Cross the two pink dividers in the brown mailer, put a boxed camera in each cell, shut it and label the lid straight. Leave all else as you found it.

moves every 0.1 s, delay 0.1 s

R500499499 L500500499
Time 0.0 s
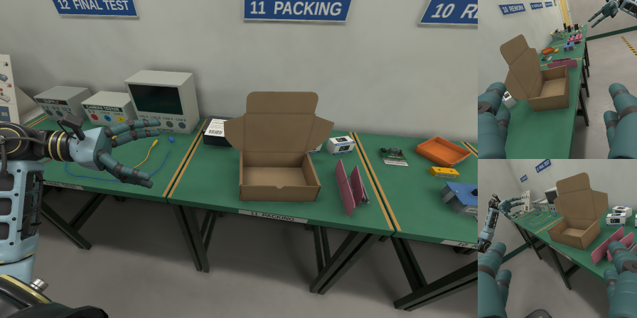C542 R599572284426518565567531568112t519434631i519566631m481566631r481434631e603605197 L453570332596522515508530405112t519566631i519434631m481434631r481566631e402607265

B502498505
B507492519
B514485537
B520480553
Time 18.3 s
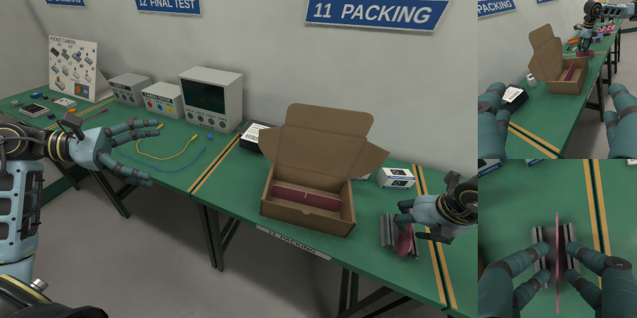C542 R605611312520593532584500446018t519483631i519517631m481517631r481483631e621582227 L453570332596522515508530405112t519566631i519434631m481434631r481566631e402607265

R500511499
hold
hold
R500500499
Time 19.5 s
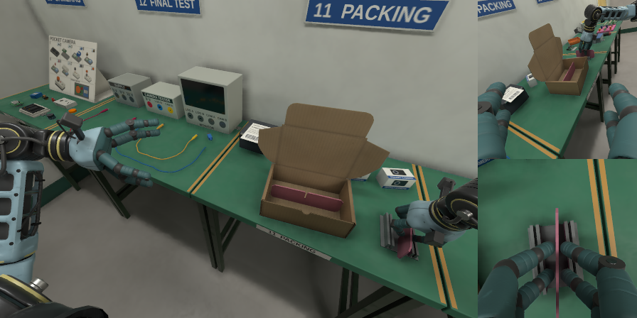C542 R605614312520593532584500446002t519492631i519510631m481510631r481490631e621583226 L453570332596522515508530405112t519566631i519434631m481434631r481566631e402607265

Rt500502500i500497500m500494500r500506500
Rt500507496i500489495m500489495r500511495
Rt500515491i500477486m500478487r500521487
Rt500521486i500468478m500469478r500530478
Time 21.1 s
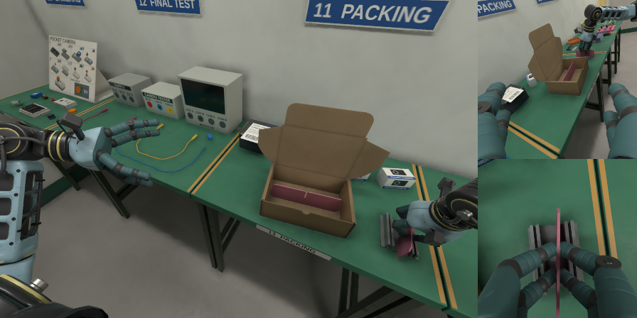C542 R605614312520593532584500446000t519495630i519507631m481506631r481494630e621582226 L453570332596522516508530405112t519566631i519434631m481434631r481566631e402607265

R482467504500496500500
R464459510500492500500
R448456518501487499500e490488546
R438458524501484499500e490476551
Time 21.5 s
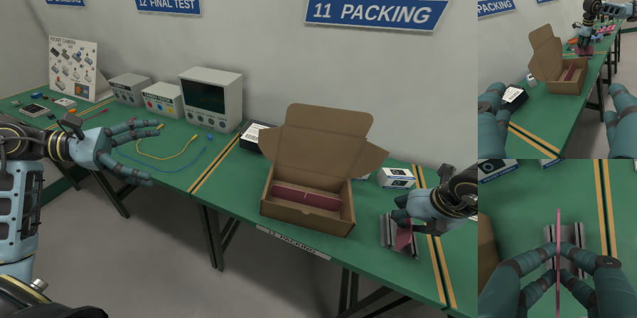C542 R595602315518593533588500452000t519495630i519507631m481506631r481494630e619581235 L453570332596522516508530405112t519566631i519434631m481434631r481566631e402607265

R433466530501482499500e485471555
R430475534501483499500e479471556
R427484536501487499500e469477558
R425492536500491500500e463476556
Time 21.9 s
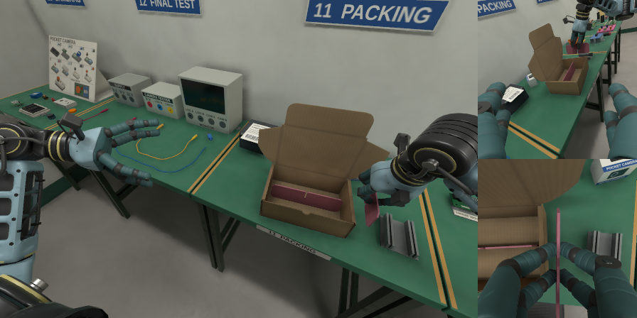C542 R573593326513592537595499469000t519495630i519507631m481506631r481494630e613572254 L453570332596522516508530405112t519566631i519434631m481434631r481566631e402607265

R426499535e456481553
R432505532499498501500
R451513522
R472519512
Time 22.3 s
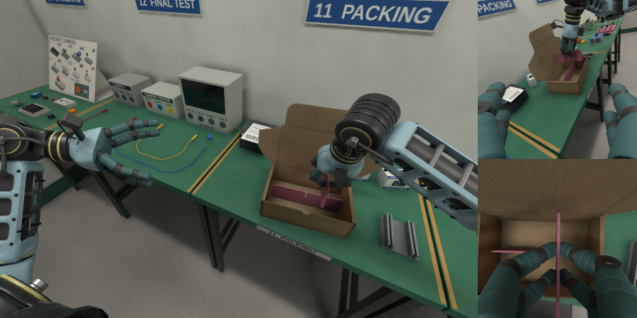C542 R551594337512593536596498473000t519495630i519507631m481506631r481494630e599567269 L453570331596522516508530405112t519566631i519434631m481434631r481566631e403607265

R490517504
hold
hold
R500501499
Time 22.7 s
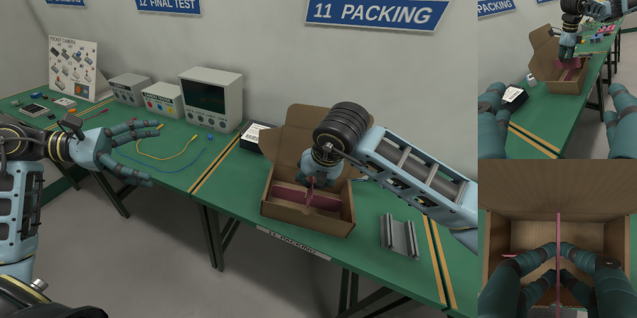C542 R548598338511593536596499473000t519495630i519507631m481506631r481494630e597569270 L453570331596522516508530405112t519566631i519434631m481434631r481566631e402607265

Rt500518490i500470479m500471479
hold
hold
hold
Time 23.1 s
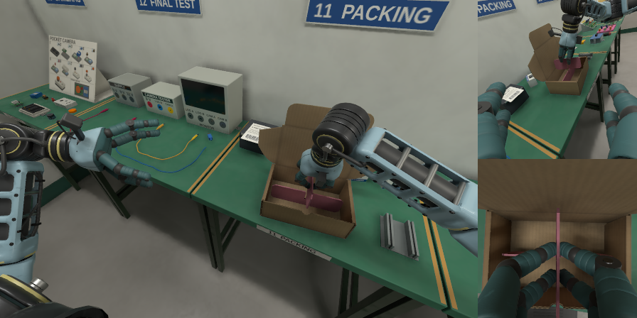C542 R548598338511593536596499473000t519495630i519507630m481506631r481494630e597569270 L453570331596522515508530405112t519566631i519434631m481434631r481566631e402607265

hold
hold
hold
R501504500500501501500
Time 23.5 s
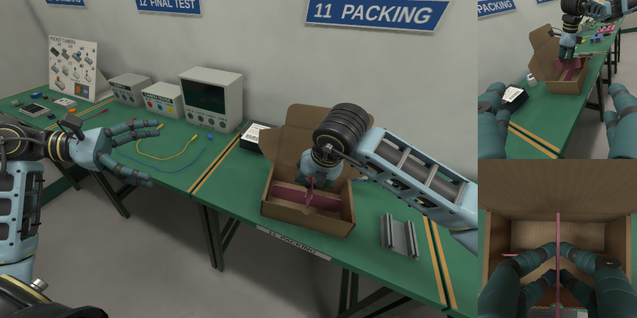C542 R548598338511593536596499473000t519495630i519507630m481506631r481494630e597569270 L453570331596522515508530405112t519566631i519434631m481434631r481566631e402607265

R502510501
R502515501
R502519500
R501519499500501500500
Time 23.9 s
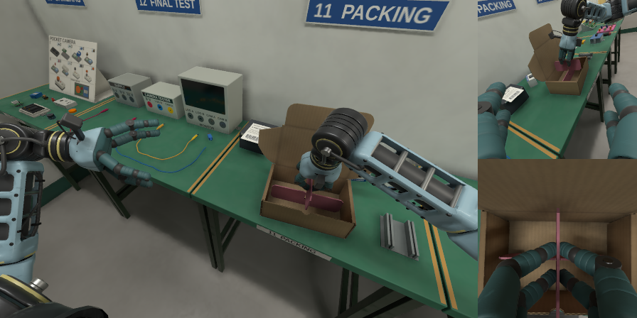C542 R548602339511593536596499472000t519495630i519507630m481506631r481494630e597571269 L453570331596522515508530405112t519566631i519434631m481434631r481566631e402607265

R501517499
R500512499
hold
hold
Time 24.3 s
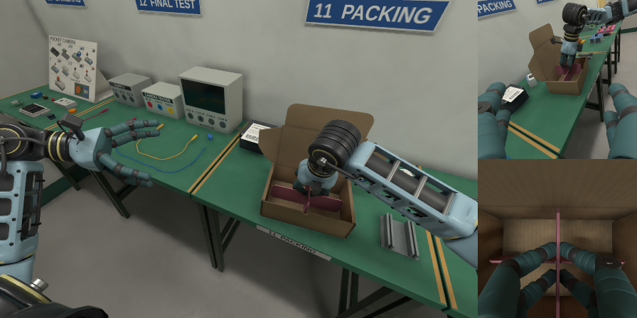C542 R548607339511593536596499471000t519495630i519507630m481506630r481494630e597573269 L453570331596522516508530405112t519566631i519434631m481434631r481566631e402607265

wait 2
R501500499
R501502499
R501505499
R501507499
R501507499
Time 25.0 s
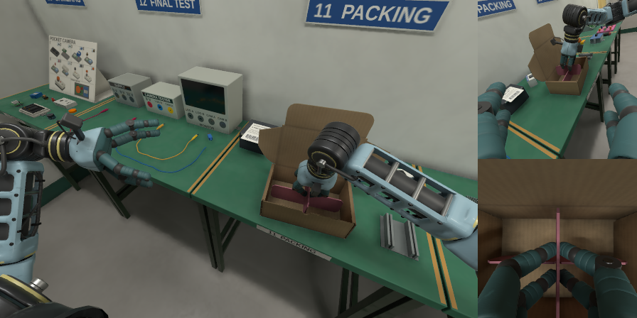C542 R548608339511593536596499471000t519495630i519507630m481506630r481494630e598573268 L453570331596522515508530405112t519566631i519434631m481434631r481566631e402607265

R501507499
R501507499
R501507499
R500507499
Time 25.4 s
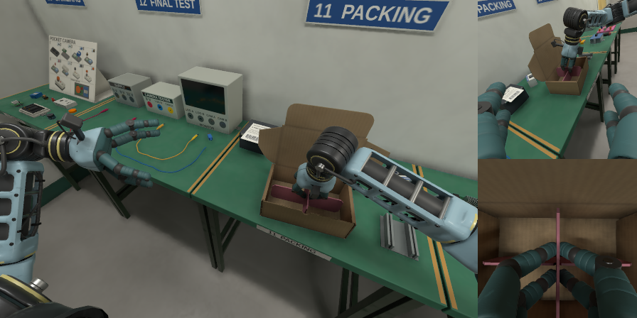C542 R549610339511593536596499471000t519495630i519507630m481506630r481494630e598574268 L453570331596522516508530405112t519566631i519434631m481434631r481566631e402607265

R500507499
R500507499
R501507499
R501507499
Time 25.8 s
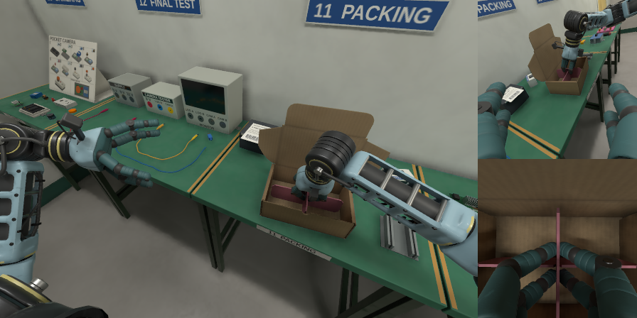C542 R548613339511593536596499471000t519495630i519507630m481506630r481494630e598575268 L453570331596522515508530405112t519566631i519434631m481434631r481566631e402607265

R501507498
R501507498
R500507499
R500507499
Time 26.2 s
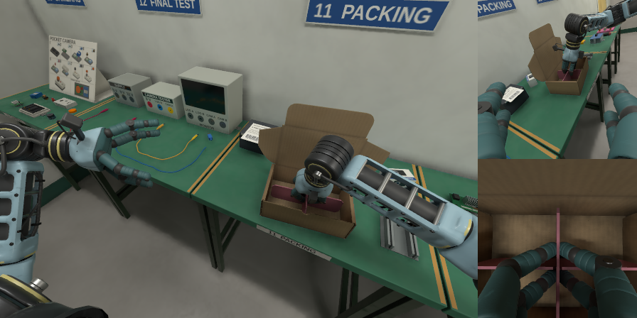C542 R549615339511593536596499471000t519495630i519507630m481506630r481494630e598576267 L453570331596522515508530405112t519566631i519434631m481434631r481566631e402607265

R500507499
R501508499
R501500500500500500500
hold
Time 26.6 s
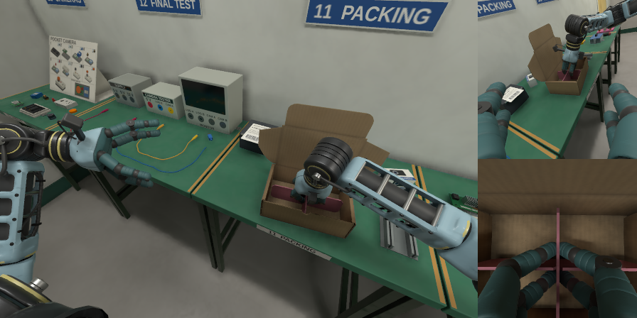C542 R549615339511593536596499471000t519495630i519507630m481506630r481494630e598576268 L453570332596522516508530405112t519566631i519434631m481434631r481566631e403607265

Rt500517491i500470479m500470479
hold
hold
hold
R500500498t500514492i500475484m500475484r500524485
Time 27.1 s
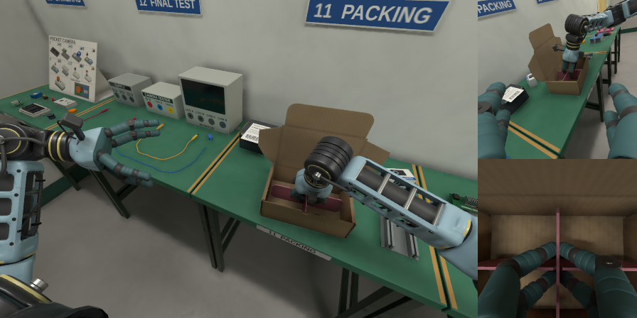C542 R549615339512593536596499471000t519494630i519507630m481507630r481493630e598576267 L453570331596522515508530405112t519566631i519434631m481434631r481566631e402607265

Rt500506497i500490495m500490495r500510495
Rt500499500i500501500m500501500r500499500
Rt500497500i500503500m500503500r500497500
Rt500495500i500504500m500504500r500496500
Rt500492500i500508500m500508500r500492500
Ri500506500
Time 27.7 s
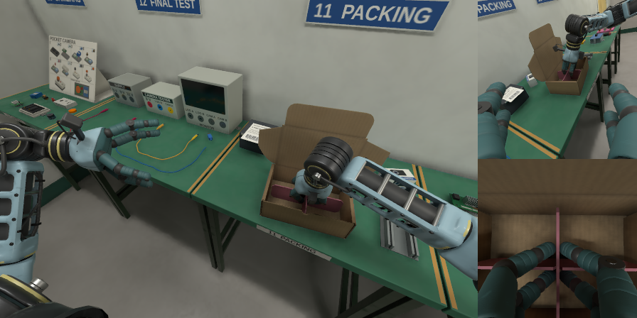C542 R549615339511593536596499471008t519488630i519512631m481512631r481489631e598576267 L453570331596522515508530405112t519566631i519434631m481434631r481566631e402607265

Rm500504500
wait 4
R501500499
hold
hold
R501493499t500488500i500512500m500512500r500488500
R502484498t500476500i500524500m500524500r500476500
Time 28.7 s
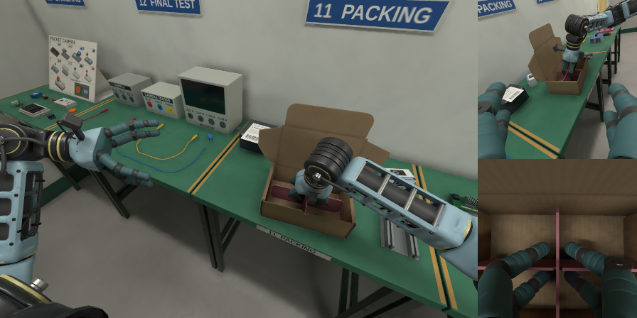C542 R549615339511593536596499471017t519484631i519516631m481516631r481483631e598576267 L453570331596522515508530405112t519566631i519434631m481434631r481566631e402607265

R505469497t500467500i500533500m500534500r500467500
R511457495501499500500t500472500i500531500m500531500r500469500
R525452490504498500500t500482500
R539451485507497499500
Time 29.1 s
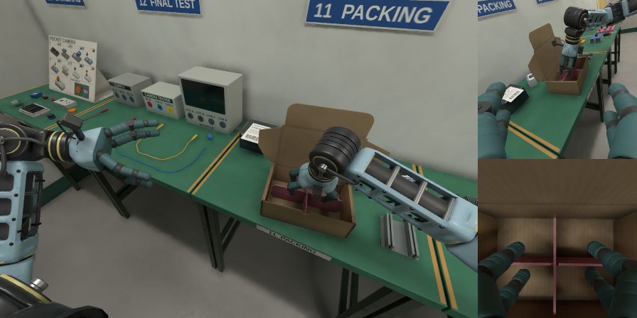C542 R551605338511592537596500472086t519448631i519550632m481550632r481449632e601571267 L453570331596522515508530405112t519566631i519434631m481434631r481566631e402607265

R549454481508496499500
R554455479509496498500t500499500m500502500
R558459480509495498500
R561463482510495498500
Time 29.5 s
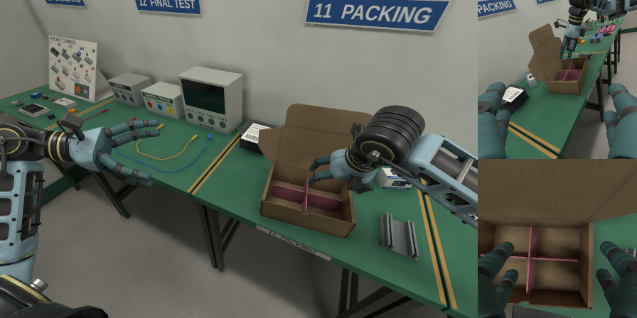C542 R566590333510588546597501476097t519443631i519557631m481557631r481443631e613566255 L453570331596522515508530405112t519566631i519434631m481434631r481566631e402607265

R565473486510495498500
R569484490511495497500
R570500497511495497500
R569514504510495497500
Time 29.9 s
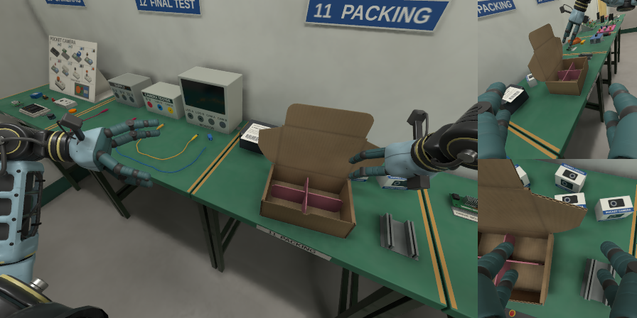C542 R587582329509582557598501482098t519443631i519557631m481557631r481443631e623564237 L453570332596522515508530405112t519566631i519434631m481434631r481566631e402607265

R565526511510495498500
R562533516509495498500
R558535523509496498500
R554535531508496498500
